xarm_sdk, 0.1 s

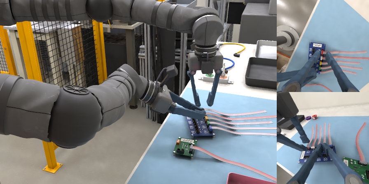R 692 75 58, 87 7 -49, 5 -100 -5, 0. L 724 153 57, 4 0 -100, 100 -5 4, 22. Camera 497 -659 505, 2 90 -44, 100 -4 -3
right.set_servo_cartesian([692.0, 74.5, 58.2, -174.6, -60.3, -1.7])
right.set_gripper_position(0)
left.set_servo_cartesian([723.6, 153.3, 57.4, 177.7, -0.1, 87.0])
left.set_gripper_position(149)

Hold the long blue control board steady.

right.set_servo_cartesian([694.1, 74.3, 54.8, -179.8, -59.9, -1.5])
right.set_gripper_position(5)
left.set_servo_cartesian([723.9, 153.9, 53.5, 177.5, 0.0, 88.2])
